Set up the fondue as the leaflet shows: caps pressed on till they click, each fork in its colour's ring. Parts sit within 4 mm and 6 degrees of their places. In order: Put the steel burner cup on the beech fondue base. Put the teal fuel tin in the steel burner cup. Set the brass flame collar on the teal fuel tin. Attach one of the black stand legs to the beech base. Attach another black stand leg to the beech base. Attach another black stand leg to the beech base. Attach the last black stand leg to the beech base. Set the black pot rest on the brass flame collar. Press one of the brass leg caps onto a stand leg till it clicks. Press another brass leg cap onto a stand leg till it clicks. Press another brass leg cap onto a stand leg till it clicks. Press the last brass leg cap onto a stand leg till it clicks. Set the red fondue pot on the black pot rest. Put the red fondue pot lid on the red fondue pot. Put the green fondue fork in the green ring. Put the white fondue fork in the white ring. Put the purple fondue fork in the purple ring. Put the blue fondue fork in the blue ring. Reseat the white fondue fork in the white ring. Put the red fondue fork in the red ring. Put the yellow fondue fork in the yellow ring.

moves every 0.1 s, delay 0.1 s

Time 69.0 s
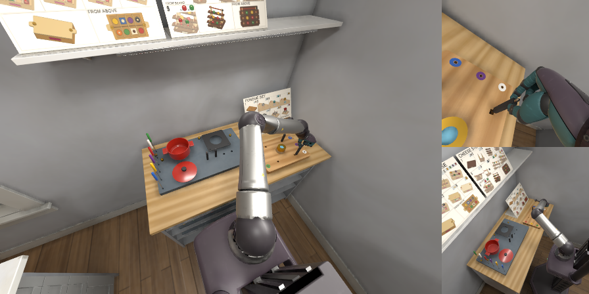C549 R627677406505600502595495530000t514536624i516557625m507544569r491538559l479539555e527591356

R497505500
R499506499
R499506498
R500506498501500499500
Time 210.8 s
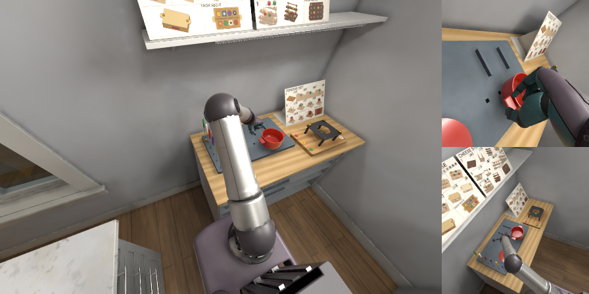C549 R552664425517598497561492579012t515528624i515565625m506544574r490540566l478539559e498563336

R427484497496481488500
R427484498496481488500
R427484499496480488500
R427484500496480488500
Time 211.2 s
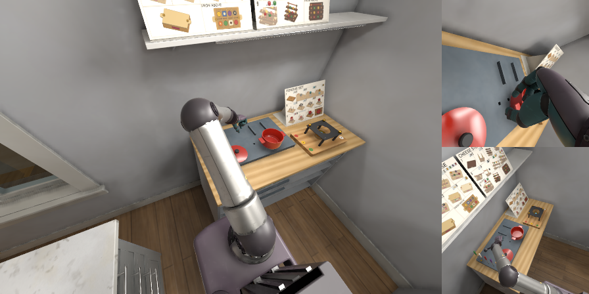C549 R526658425533594498538488592012t515528624i515565625m506544574r490540566l478539559e484562328

R427484502496480488500
R427484505496481488500e481503486
R428484508496481488500e485505490
R429484511496481488500e488507496
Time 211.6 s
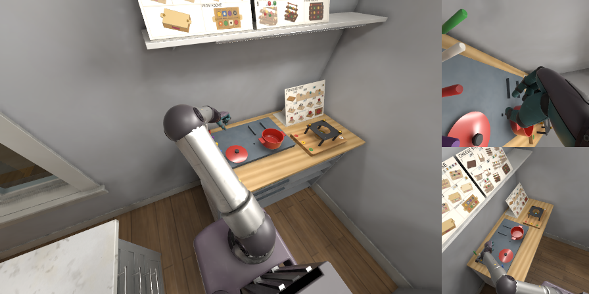C549 R503653426545589503516489598012t515528624i515565625m506544574r490540566l478539559e475562321

R431484514497481488500
R437487516497482489500
R444492517497483490500
R455507516497486492500
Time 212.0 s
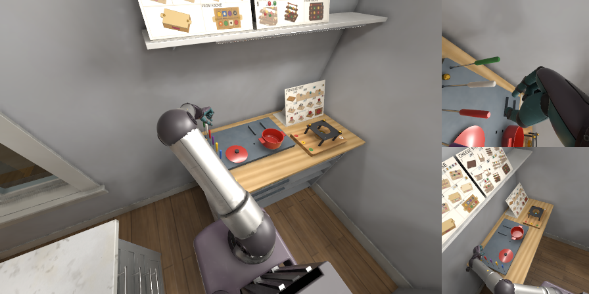C549 R481648430556582510494492600012t515528624i515565625m506544574r490540566l478539559e472565320

R464524515498489493500
R473544512499491495500
R480558510499493496500
R487567506
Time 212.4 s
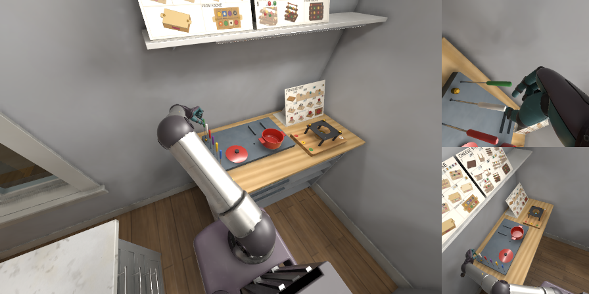C549 R468653436561578515480497598012t515528624i515565625m506544574r490540566l478539559e468573324

R492570504500497499500
R496568502
R498563501
R500553500500499500500
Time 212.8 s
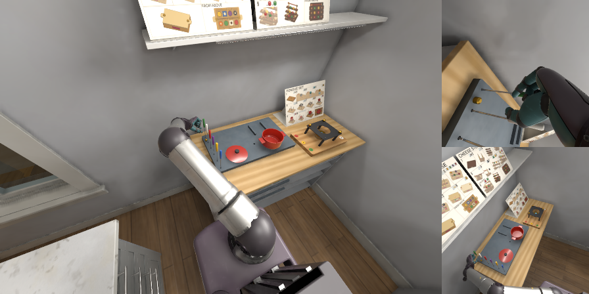C549 R464675438562576517476498597012t515528624i515565625m506544574r490540566l478539559e463588329

R501542500
R502526499
hold
hold
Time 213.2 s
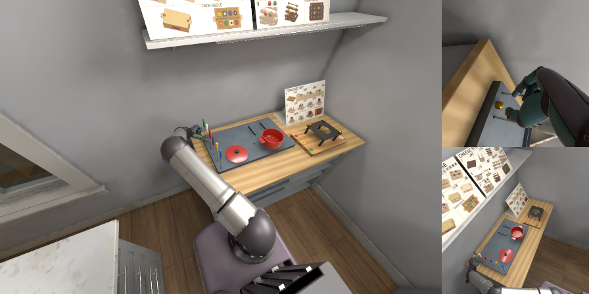C549 R464690438562576518475498597012t515528624i515565625m506544574r490540566l478539559e461600331

hold
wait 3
R502499500
R503499501
hold
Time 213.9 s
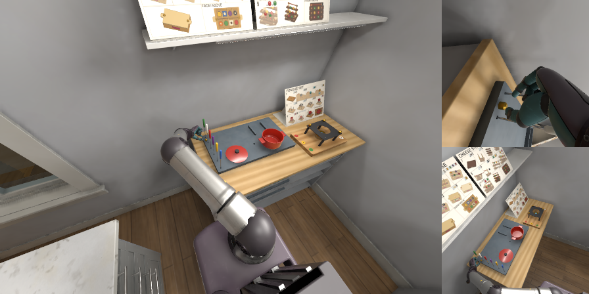C549 R464691438562576518475498597012t515528624i515565625m506544574r490540566l478539559e460600331

hold
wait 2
R502500499
R504502499
R505504500
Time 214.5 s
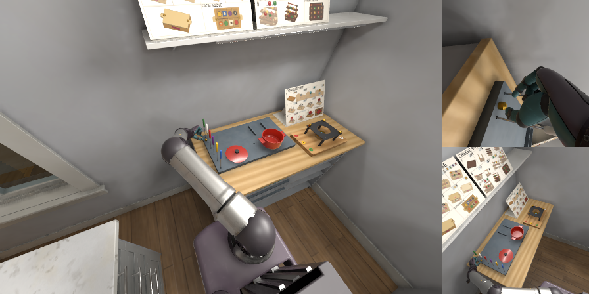C549 R464691438562576518475498597012t515528624i515565625m506544574r490540566l478539559e461600331

R506505500
R506505500
R506505500
R506505500
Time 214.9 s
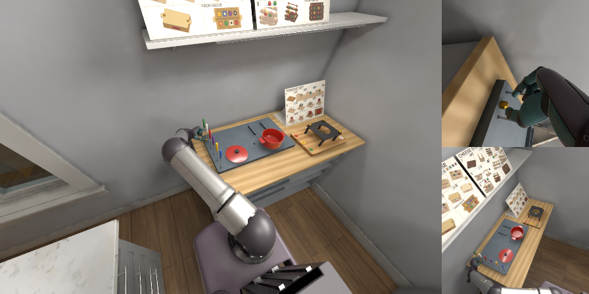C549 R465693438562576518475498597012t515528624i515565625m506544574r490540566l478539559e461601332

R506505501
R506505501
R506505501
R506505501
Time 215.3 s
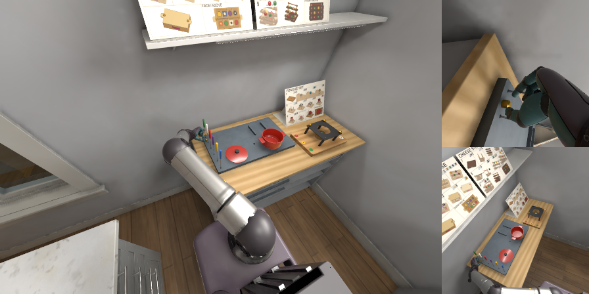C549 R467694439562576518475498597012t515528624i515565625m506544574r490540566l478539559e461603332

R506505501
R506505501
R506505501
R506505501
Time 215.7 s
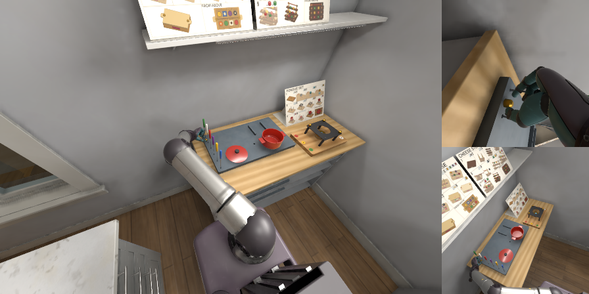C549 R468696439562576518475498597012t515528624i515565625m506544574r490540566l478539559e461604333

R506505500
R506505500
hold
hold
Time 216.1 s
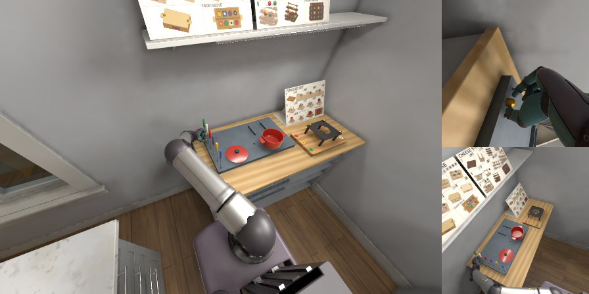C549 R470698439562576518475498597012t515528624i515565625m506544574r490540566l478539559e461605333

hold
hold
Rt500505500i500496500
hold
Ri500496500
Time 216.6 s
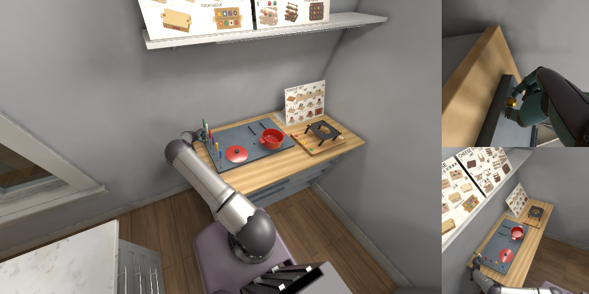C549 R470699440562576518475498597009t515530624i515564625m506544574r490540566l478539559e461606334

Rt500504500i501496500
Rt500502500i500498500
Rt501510497i502490497m500500498r500500498l501501499
Rt502518493i503482493m500500497r500500497l501501497
Rt502521492i503479491m500500497
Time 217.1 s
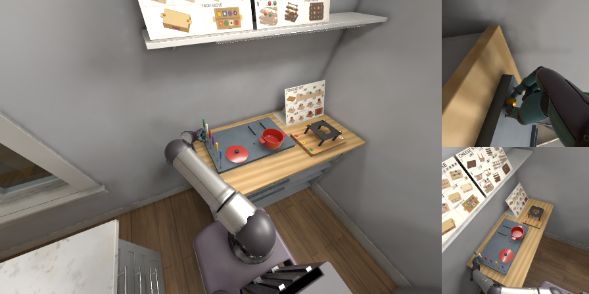C549 R470699440562576518475498597004t515533624i516561625m506544573r490540565l479539559e461606333

Rm500500497r500500497
Rt501518494i503481493m500500497r500500497l500500498
Rt501512496i502488496m500500497l500500498
Rt501509498i502491498m500500497r500500497l500501498
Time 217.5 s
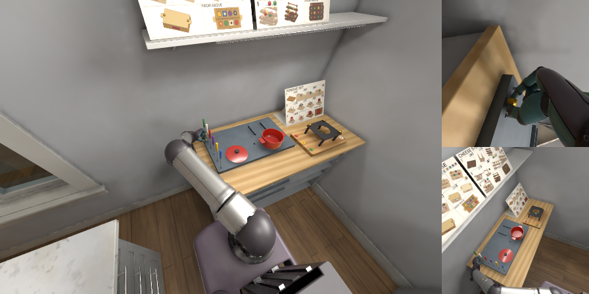C549 R470699439562576518475498597003t515534624i516560625m506544570r490540561l479540555e461606333

Rm500500497r500500497l500501498
Rm500500497l500501498
Rm500500497r500501498l500501498
hold
Rm500501497r499501498l500501498
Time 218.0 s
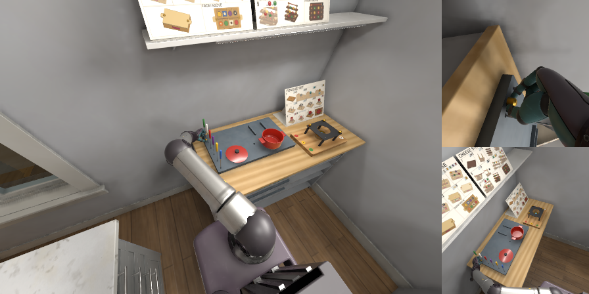C549 R470699440562576518475498597004t515533624i516561626m507544565r491541558l478541552e461606333

R498495499
R492488497
R486480495r500502499
R483477494
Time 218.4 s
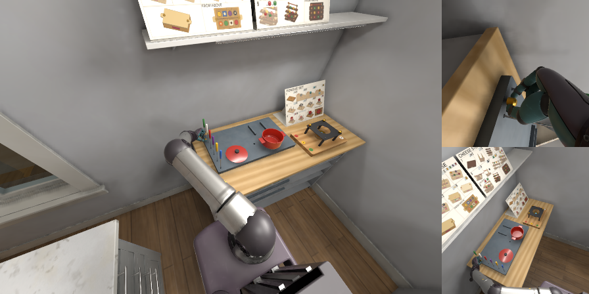C549 R469698439562576518475498597004t515533624i516561626m507545563r490541556l478542551e461605333

R485473495
R491465496
R496453498
R500441499
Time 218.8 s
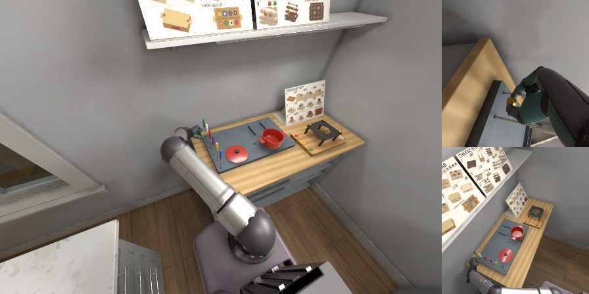C549 R464690438562576518475498597004t515533624i516561626m507545563r490543556l478542551e460599331

R502434499
R502430499
R502431499
R502436500
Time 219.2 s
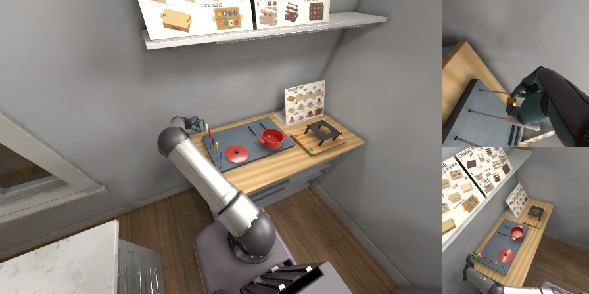C549 R464667438562576518475498597004t515533624i516561626m507545563r490543556l478542551e463586328

R502449499
R502467499
R501484499
hold
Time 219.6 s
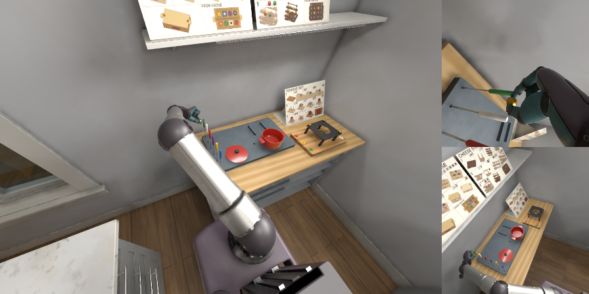C549 R464652438562576518475498597004t515533624i516561626m507545563r490543556l478542551e467575326

hold
hold
B500497500
B500489500
B500477500
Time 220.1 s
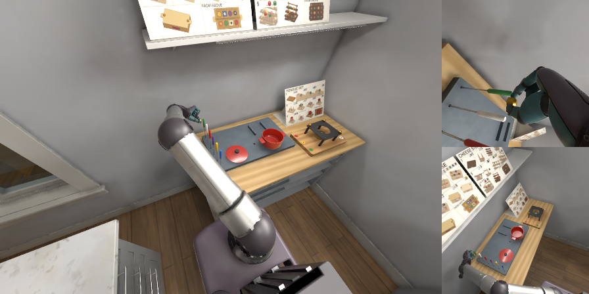C549 R464652438562576518475498597004t515533624i516561626m507545563r490543556l478542551e468575325

B500463500
B500452500
Rt502509497 B500444500
B500439500
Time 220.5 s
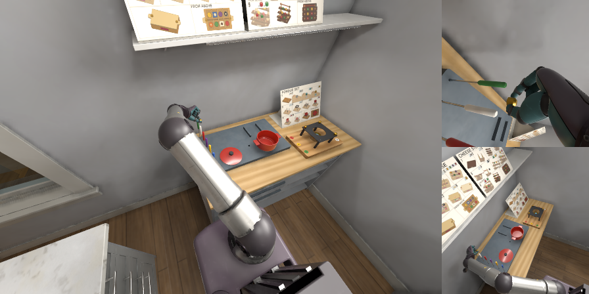C549 R465652438562576518475498597004t516533624i516561626m507545563r490543556l478542551e469575326

B500436500
B500436500
B500440500
B500446501
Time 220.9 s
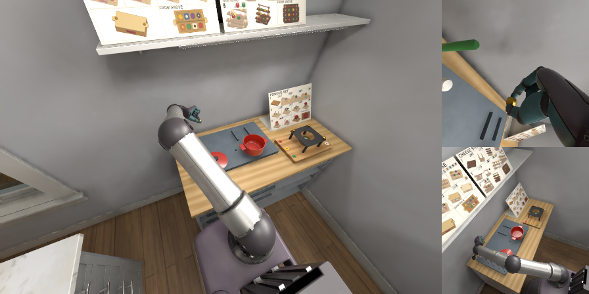C549 R464652438562576518475498597004t517533624i516561626m507545563r490543556l478542551e468575325

B500455501
B500466500
B500479499
B500491500
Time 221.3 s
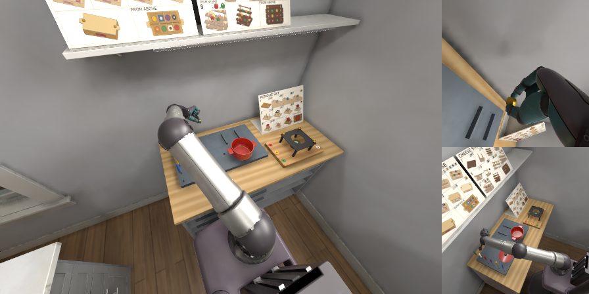C549 R464652438562576518475498597004t517533624i516561626m507545563r490543556l478542551e467575325

hold
hold
hold
hold
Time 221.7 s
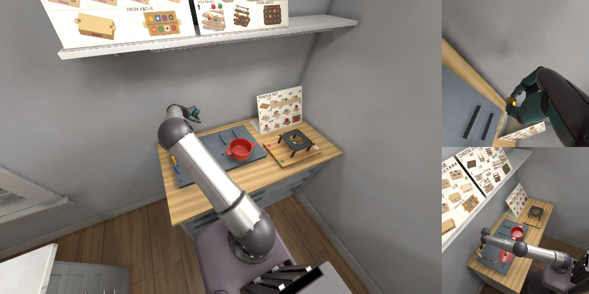C549 R464652438562576518475498597004t517533624i516561626m507545563r490543556l478542551e468575325

hold
R514500496
R528501493500501500500
R546502489500502500500
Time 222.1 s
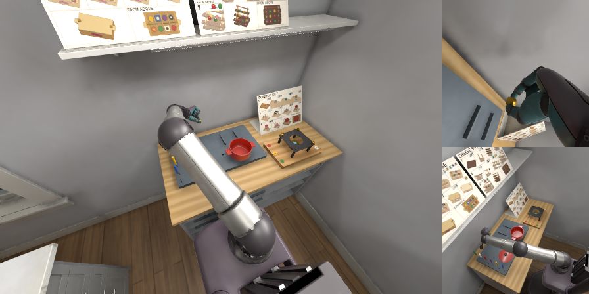C549 R465652438562576518475498597004t517534624i516561626m507545563r490543556l478542551e468575325

R558502486
R566503484501503500500
R570503483
R571504482500503500500t500508498i501490496
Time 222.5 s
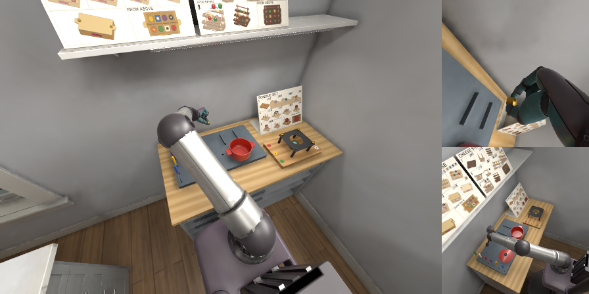C549 R481653434563576517477498597004t517533624i516561626m507545563r490543556l478542551e470569322

R572503483500503500500
R572504482500503500500
R572504482501503499500
R572504482501503499500
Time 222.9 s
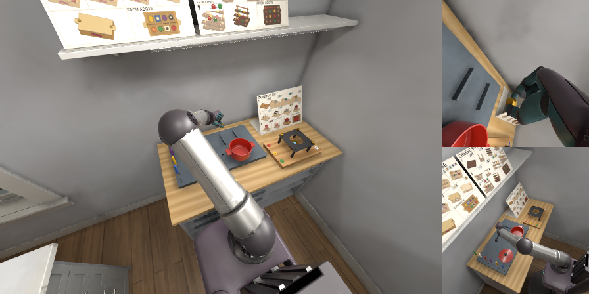C549 R503654429563576515480497598005t517533624i516560625m507545563r490543556l478542551e473564321

R572503483500503500500
R572503483500503500500
R572503483500503500500
R571504482501503500500
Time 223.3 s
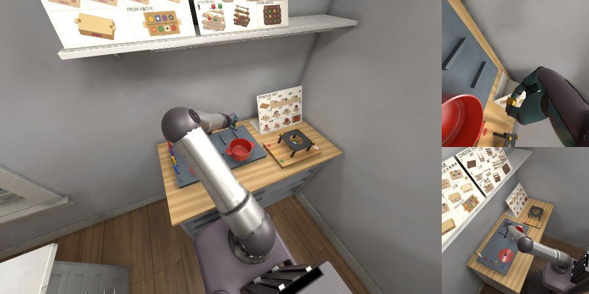C549 R525655424564576514483497598005t517533624i516560625m507545563r490543556l478542551e475564322

R571504482501503500500
R571504482501503500500t500510497
R572504482500503499500
R572505482500503499500e518514525
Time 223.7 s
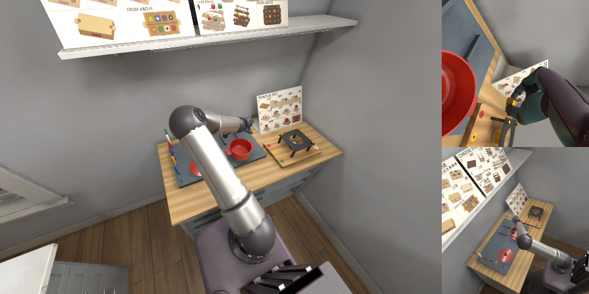C549 R548657418564575512486496599005t517533624i516560625m507545563r490543556l478542551e478566327

R571505482
R571506482501503500500
R570507482501503500500
R571508482501503500500
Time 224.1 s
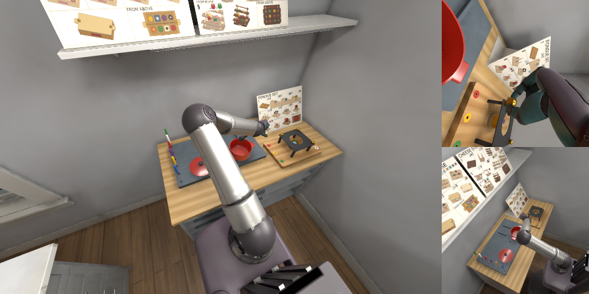C549 R570658413565575510489496599005t516533624i516560625m507545563r490543556l478542551e485570335

R570509483501503500500
R571510483e541520528
R570511483501502500500
R567514483501502499500
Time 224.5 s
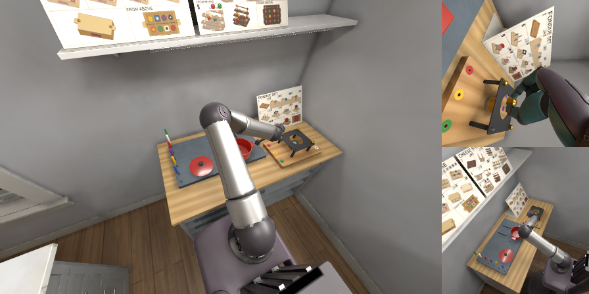C549 R592661408566575509492495600005t516533624i516560625m507545563r490543556l478542551e496575344

R562518483501503499500
R550522486
R536524490
R521518494
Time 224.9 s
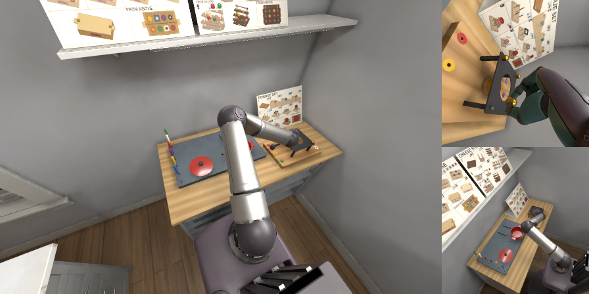C549 R613667403566574507495495600005t516533624i516560625m507545563r490543556l478542551e509583352

hold
hold
hold
R500500498
